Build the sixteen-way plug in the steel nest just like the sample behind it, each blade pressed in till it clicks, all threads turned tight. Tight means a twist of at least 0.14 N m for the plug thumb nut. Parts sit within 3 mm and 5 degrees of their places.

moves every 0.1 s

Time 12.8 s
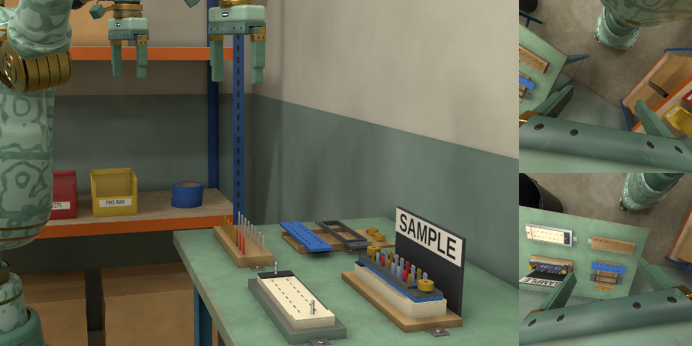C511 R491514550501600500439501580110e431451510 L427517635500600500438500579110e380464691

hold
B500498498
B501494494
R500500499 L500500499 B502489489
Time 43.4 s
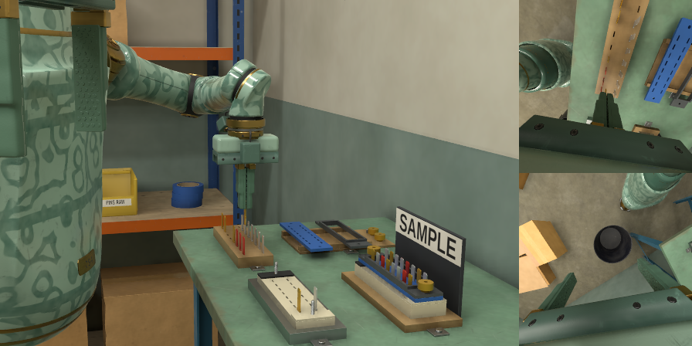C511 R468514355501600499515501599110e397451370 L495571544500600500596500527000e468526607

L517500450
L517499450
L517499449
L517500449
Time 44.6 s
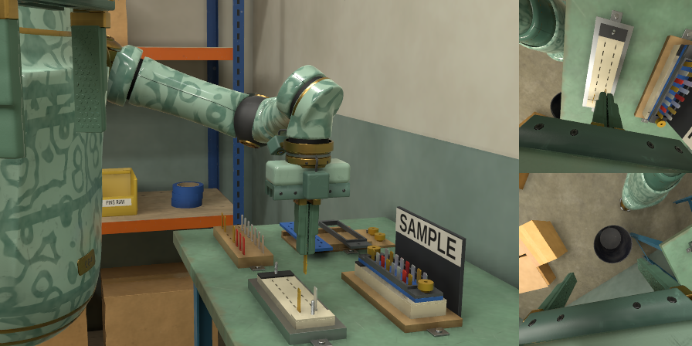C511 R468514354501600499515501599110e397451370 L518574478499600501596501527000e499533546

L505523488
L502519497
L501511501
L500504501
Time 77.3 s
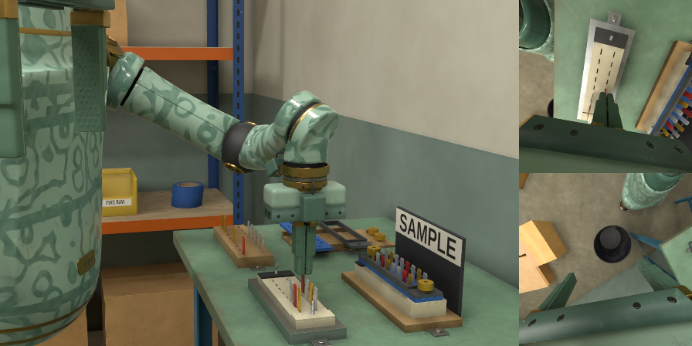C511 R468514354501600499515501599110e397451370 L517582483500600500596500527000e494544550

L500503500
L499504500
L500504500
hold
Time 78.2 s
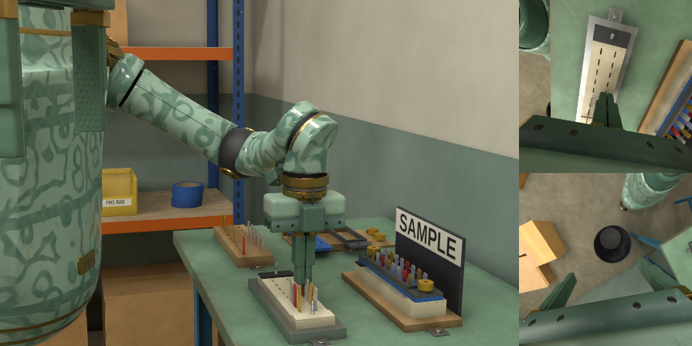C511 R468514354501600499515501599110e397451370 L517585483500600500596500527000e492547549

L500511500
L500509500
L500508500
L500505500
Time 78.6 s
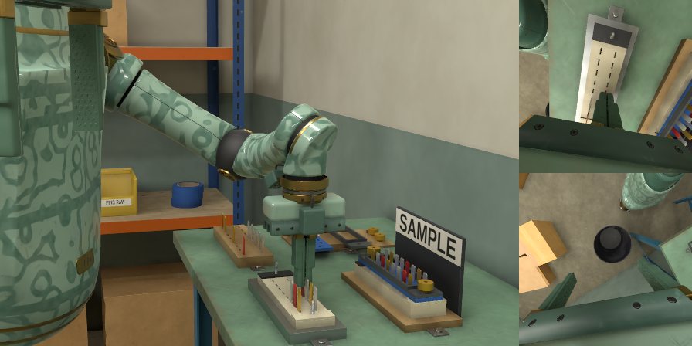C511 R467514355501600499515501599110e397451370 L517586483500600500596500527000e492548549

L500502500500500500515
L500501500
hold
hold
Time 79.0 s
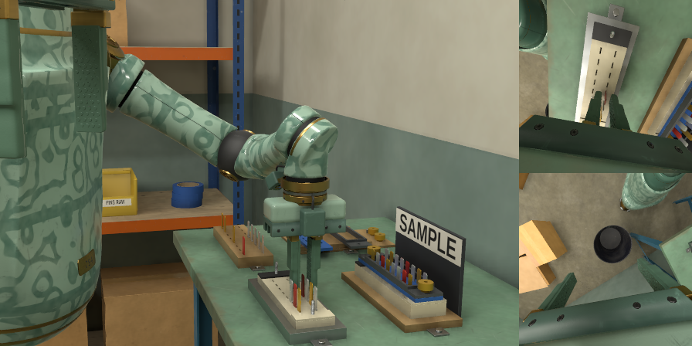C511 R468514354501600499515501599110e397451370 L517587483500600500596500527016e492548549

L499497501
L499488502
L499479504e507488504
L496480512
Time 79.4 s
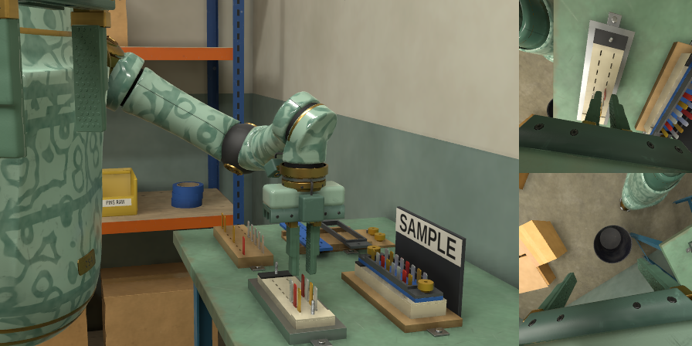C511 R468514354501600499515501599110e397451370 L517582484500600500596500527016e494545550

L494486523
L491493537
L488497547
L486500552e483500549
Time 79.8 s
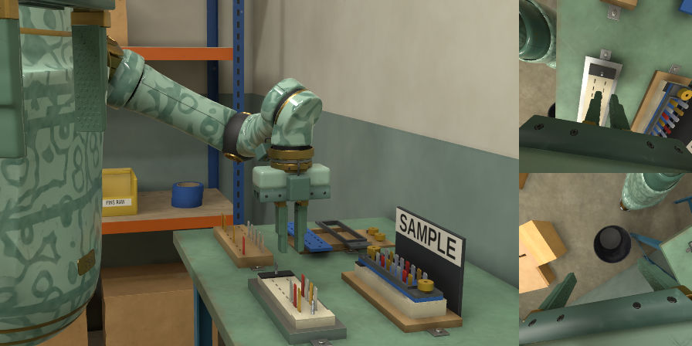C511 R468514355501600499515500599110e397451370 L512578501501600500596499527016e492541566

L485500552e478501548
L486500553e475498548
L486500553e472496548
L486501553e468494545
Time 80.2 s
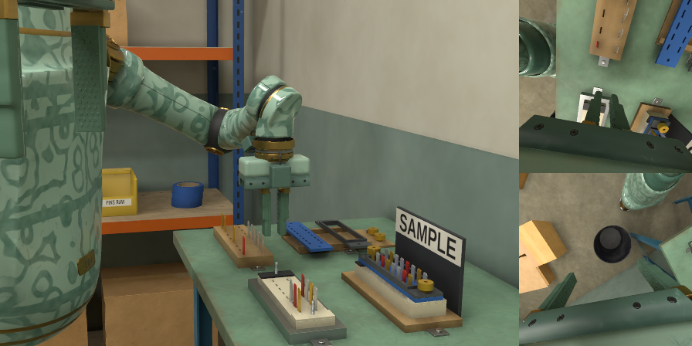C511 R468514355501600499515500599110e397451370 L507578524501600500596499527016e481541587

L486501553e464491544
L486500553e461488542
L486500553e459483540
L487500552e458477537
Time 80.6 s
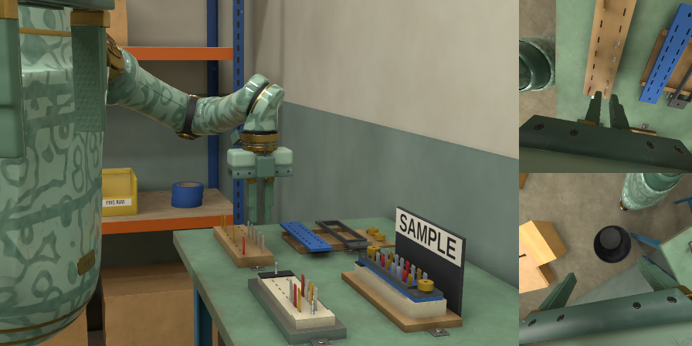C511 R468514355501600499515500599110e397451370 L501578547501600500596499527016e464536605

L487500551500500501500e458469533
L489501544
L491504535
L494513522
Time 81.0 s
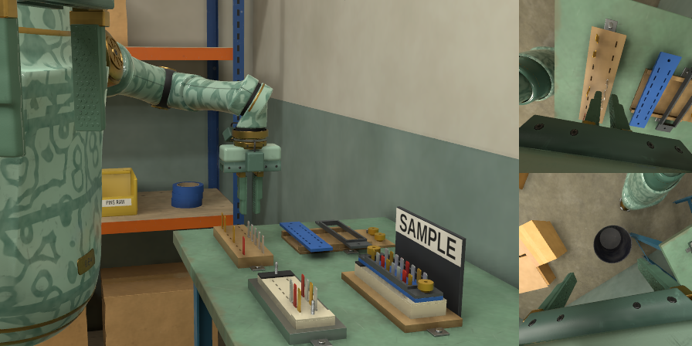C511 R468514355501600499515501599110e397451370 L497579564500600500596500527016e448521618

L498520511
L500520505
L499515501
L499508500
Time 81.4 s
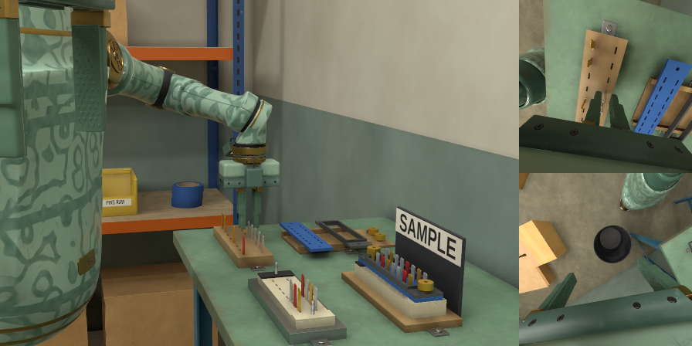C511 R468514355501600499515501599110e397451370 L496587567500600500596500527016e446521618

hold
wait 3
L500499500500500500485
hold
hold
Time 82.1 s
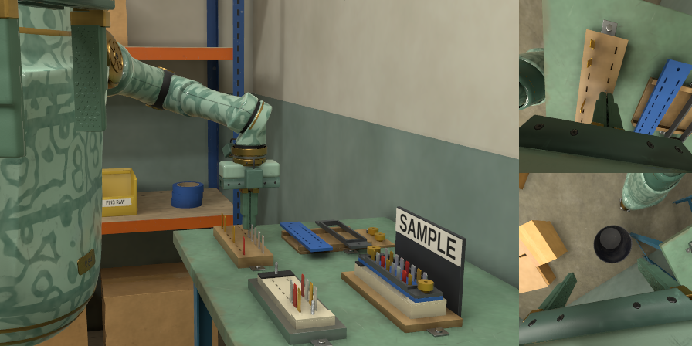C511 R468514355501600499515501599110e397451370 L496588567500600500596500527001e446522618

L499500500
L499498500
L500486500
L500474499
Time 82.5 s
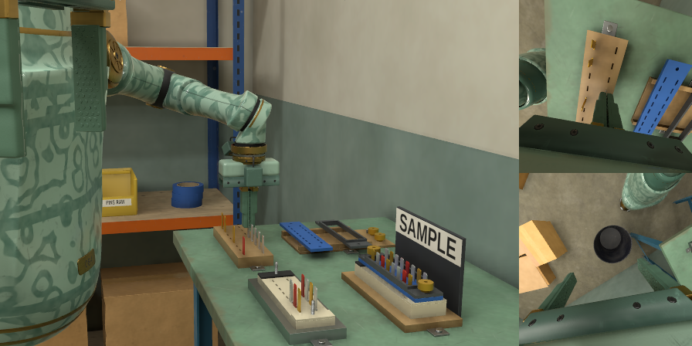C511 R468514355501600499515501599110e397451370 L496587566500600500596500527001e446520618

L500467497
L500468493
L503478482
L505489469
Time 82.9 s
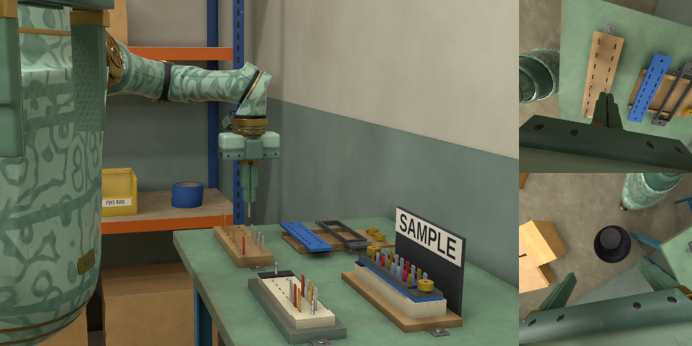C511 R467514355501600499515501599110e397451370 L497573562500600500596500527001e449520617

L508497457
L510499449
L510499447
L509499447
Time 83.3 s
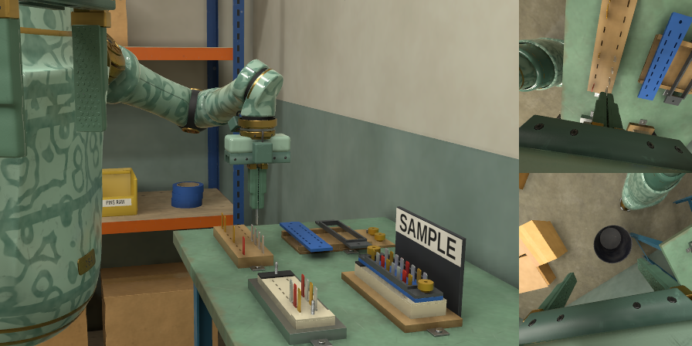C511 R468514355501600499515501599110e397451370 L500572544500600500596500527001e468534604

L509500446e542512457
L509500446e538510455
L509500446e534506453
L509500446e529503452
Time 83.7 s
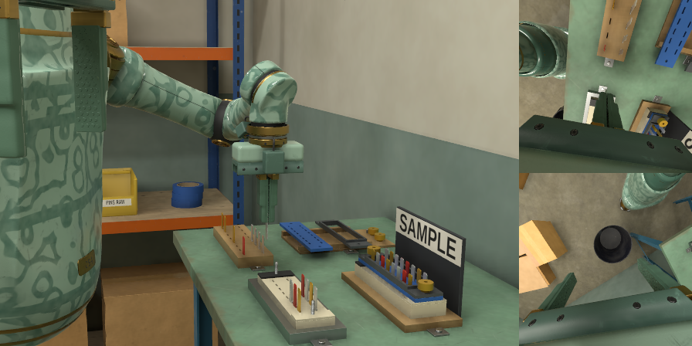C511 R468514355500600499515501599110e397451370 L505572518500600501596500527001e486537584

L509500446e525503451
L509500447e521503450
L509500449e515502451
L508502453e511499456
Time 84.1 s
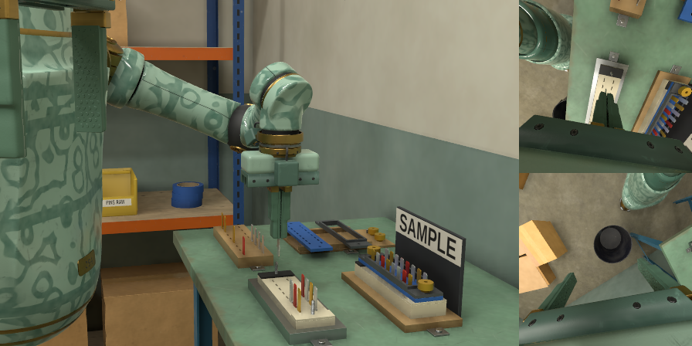C511 R468514354501600499515501599110e397451370 L509572494499600501596500527001e495537562

L506511462e505503466
L504520473
L503522485
L501520495
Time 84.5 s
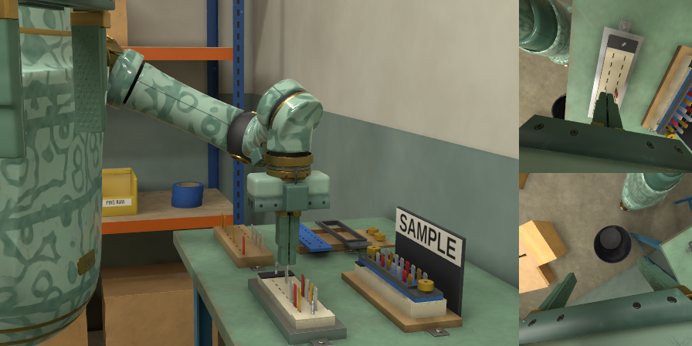C511 R468514354501600499515501599110e397451370 L511578482500600501596500527001e496541550

L500512500
hold
hold
hold
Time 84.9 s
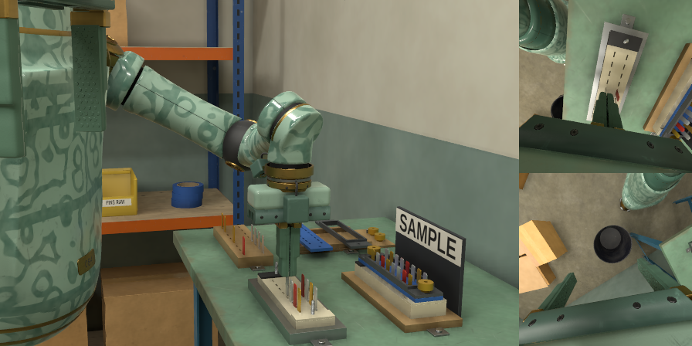C511 R468514354501600499515501599110e397451370 L511581481500600500596500527001e494543550

L500501501
L500502501
L500503500
L499503500
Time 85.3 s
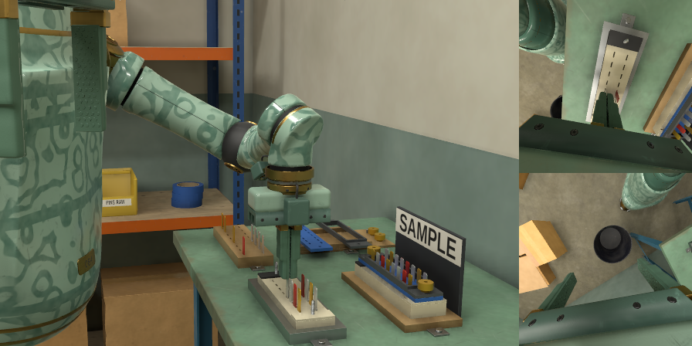C511 R468514355501600499515501599110e397451370 L511582482500600500596500527001e494544550

L499502500
hold
hold
hold
L500504500
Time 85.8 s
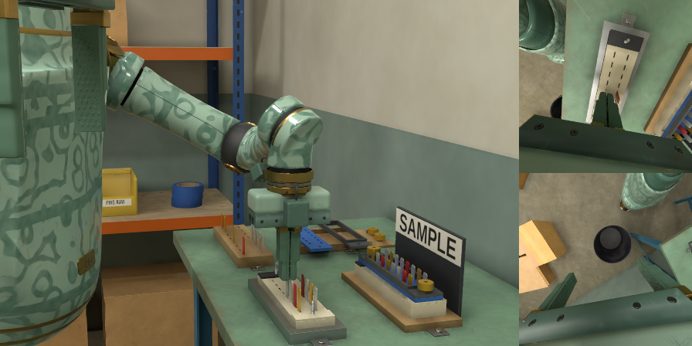C511 R468514355501600499515501599110e397451370 L511583482500600500596500527001e494544550

L500508500
L499511500
L499511500
L499509501e495509499
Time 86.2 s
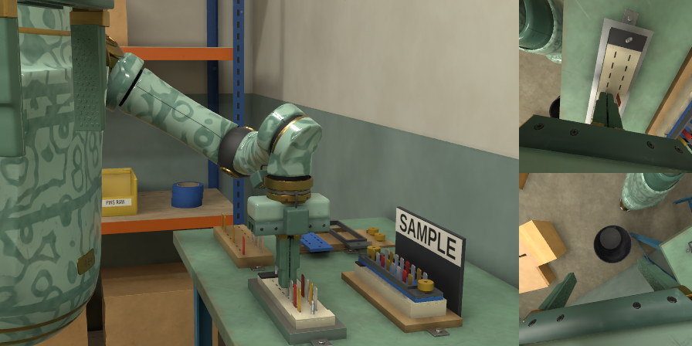C511 R468514355501600499515501599110e397451370 L511586481500600500596500527001e492547550

L500508501e496508499
L500505501e498504499
L500502501501500500515
L500501501
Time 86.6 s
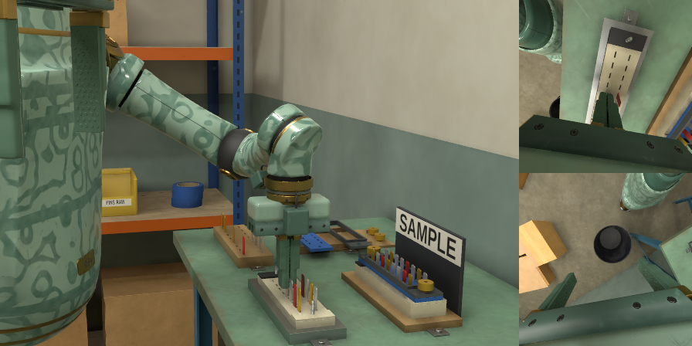C511 R467514354501600499515501599110e397451370 L511586481500600500596500527001e492547550

hold
hold
L499497500
L499487501
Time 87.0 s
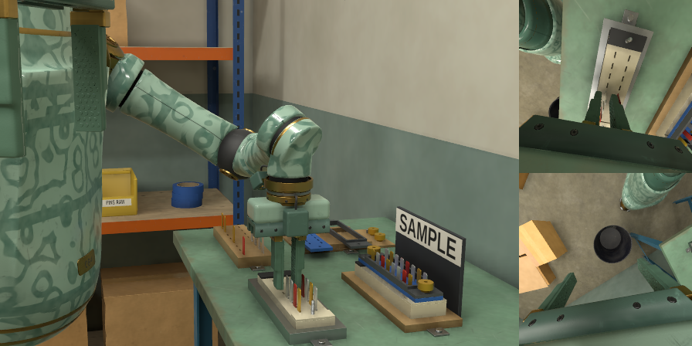C511 R468514355501600499515501599110e397451370 L511586482500600500596500527016e492547550

L499478504
L497480515
L495487528
L493493542e493497540
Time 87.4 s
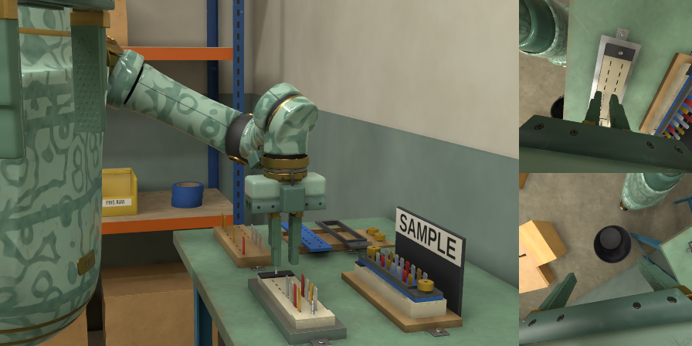C511 R468514354501600499515500599110e397451370 L510578488501600500596499527016e495541557

L491498551e486501548
L489500555e481500552
L490500556e477498552
L490500556e472497551
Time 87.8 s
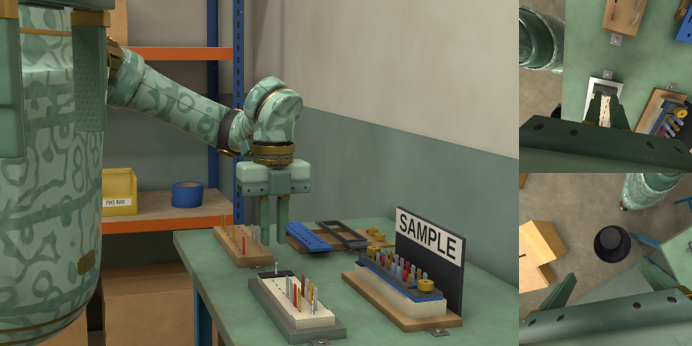C511 R468514355501600499515500599110e397451370 L507578508501600500596499527016e487541579

L490501556e468495549
L490500556e464492547
L489500556e461488545
L490500556e458484543
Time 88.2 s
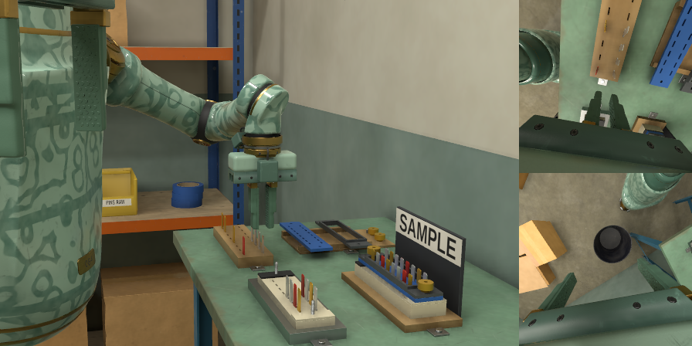C511 R468514355501600499515500599110e397451370 L503578532501600500596499527016e471537600

L491500555
L491501549
L493504540
L496512526
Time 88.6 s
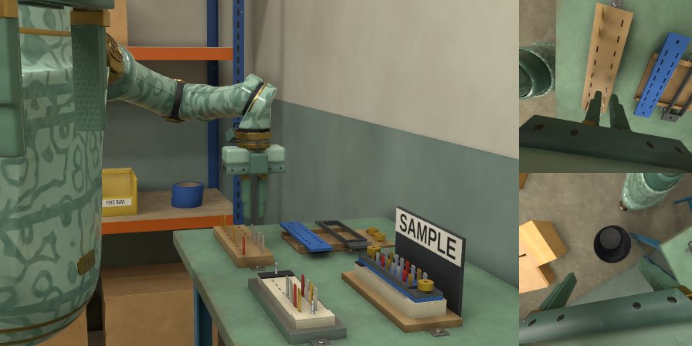C511 R468514355501600499515501599110e397451370 L499578555500600500596500527016e454527614

L498521514
L499521506
L500516502
L500508500
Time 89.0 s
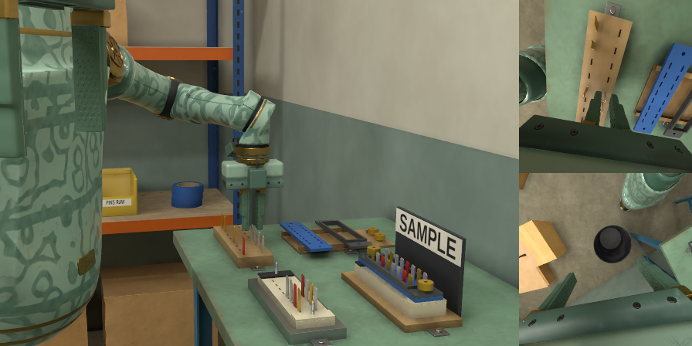C511 R468514355501600499515501599110e397451370 L498587560500600500596500527016e451527615

hold
hold
L499500500500500500484
hold
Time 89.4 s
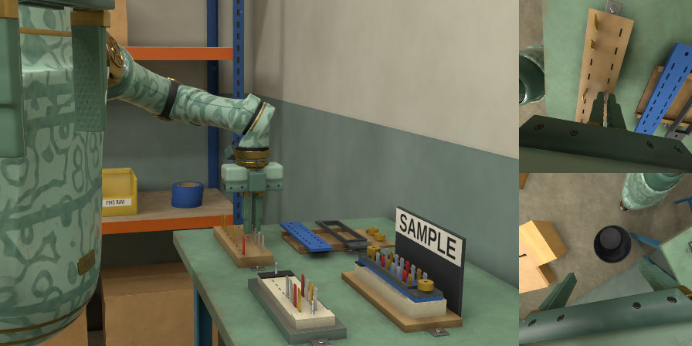C511 R468514355501600499515501599110e397451370 L498588560500600500596500527001e451527615

hold
hold
L500497500
L500486500
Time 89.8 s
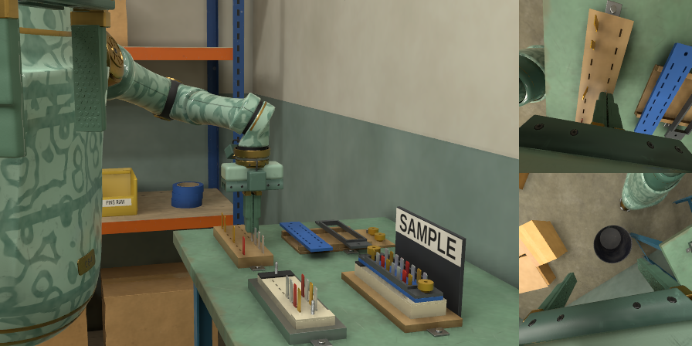C511 R468514355501600499515501599110e397451370 L498586560500600500596500527000e451527615

L500474499
L500467497
L501468493
L504478482
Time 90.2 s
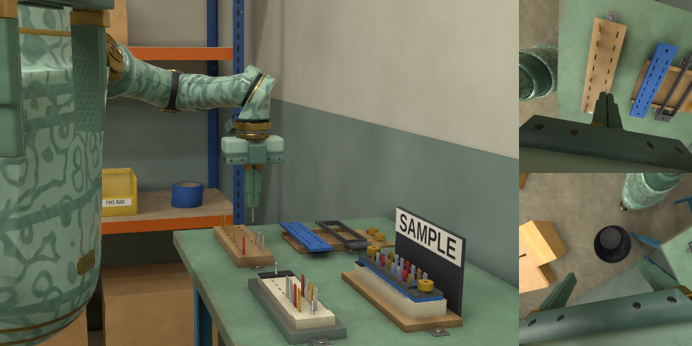C511 R468514355501600499515501599110e397451370 L498573558501600500596499527000e453523616

L507489468
L511496457
L513499450
L513500447
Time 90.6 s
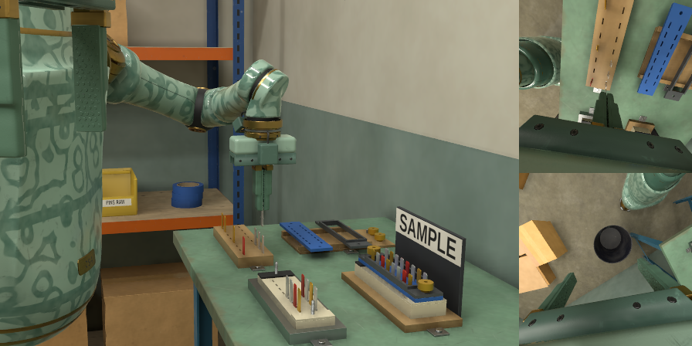C511 R468514355501600499515501599110e397451370 L503572541500600501596500527000e469532604

L513500446e541514456
L513500446e537511454
L512500447e532506454
L512499447e528504453
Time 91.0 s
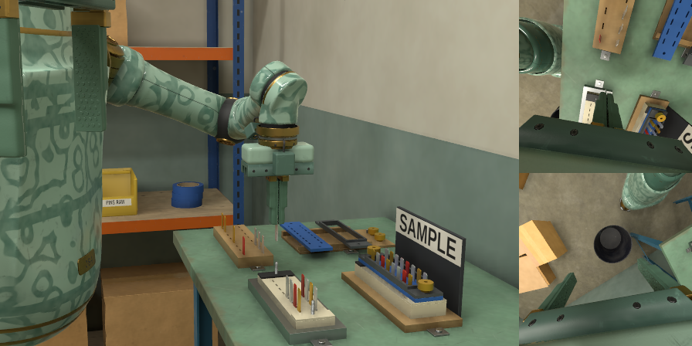C511 R468514355501600499515501599110e397451370 L509572515500600501596500527000e486536584

L513499447e524503452
L513501449e519503453
L512503453e514504455
L509511462e505512463
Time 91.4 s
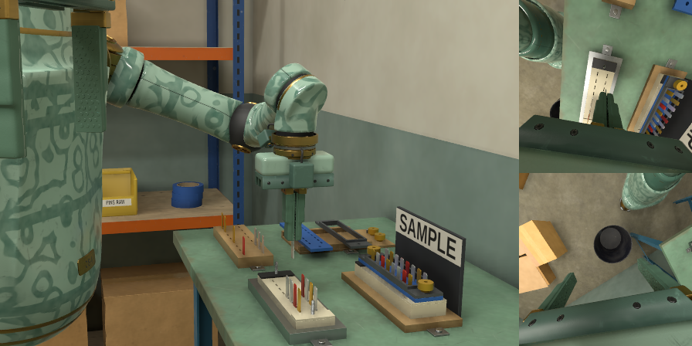C511 R468514354500600499515501599110e397451370 L514572495500600501596500527000e496536563

L506519473
L503522485
L501520495
L500512500
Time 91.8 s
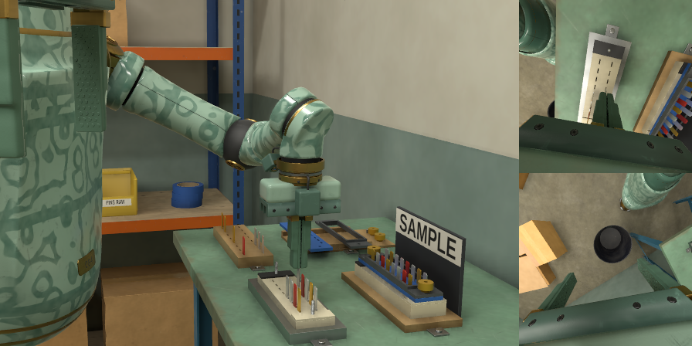C511 R468514354501600499515501599110e397451370 L515580488500600501596500527000e494543554

hold
hold
hold
L500501500
L500502500
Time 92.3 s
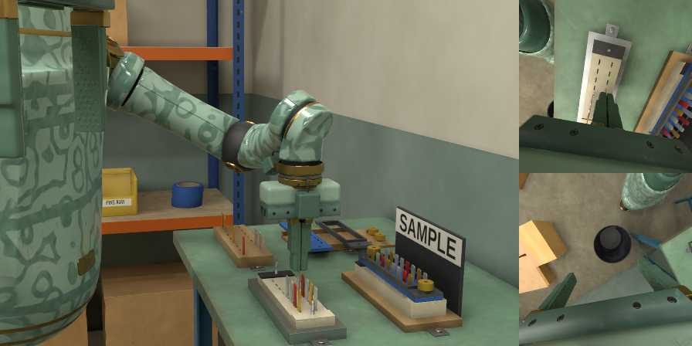C511 R468514354501600499515501599110e397451370 L515582488500600500596500527000e493545554

L500503500
L500504500
hold
hold
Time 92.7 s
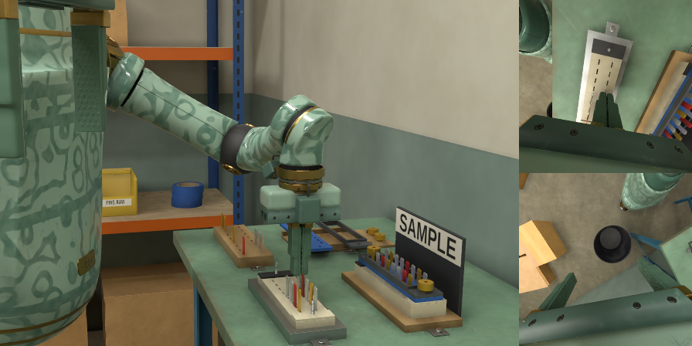C511 R468514355501600499515501599110e397451370 L516583488500600500596500527000e493546554

hold
L499504501
L500508501
L500511500
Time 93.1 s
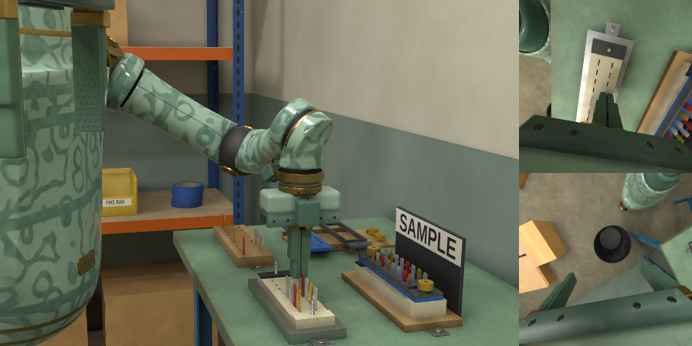C511 R468514354501600499515501599110e397451370 L515584488500600500596500527001e492547554

L500511500
L499509500e494510498
hold
L500505500
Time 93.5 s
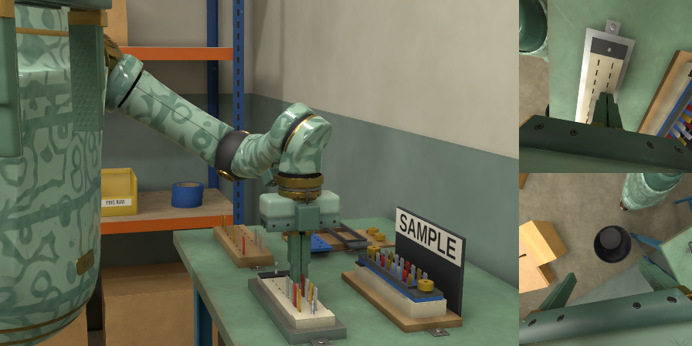C511 R467514355501600499515501599110e397451370 L516586488501600500596499527001e491549554

L500501501500500501515
hold
L499500500
hold
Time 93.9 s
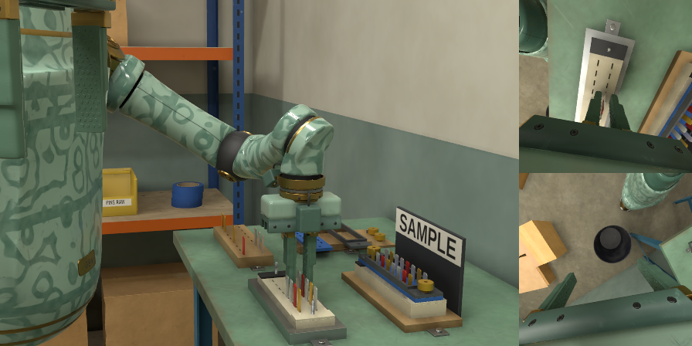C511 R468514355501600499515501599110e397451370 L516587488500600500596500527016e491549554

L499497500
L500488501
L499479504
L495480513
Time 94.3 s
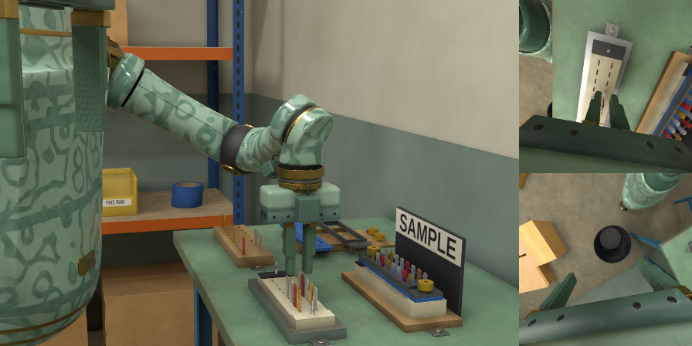C511 R468514354501600499515501599110e397451370 L515582488500600500596500527016e493545555

L491486525
L486493538e492496538
L483497547e484500546
L481500551e479499549
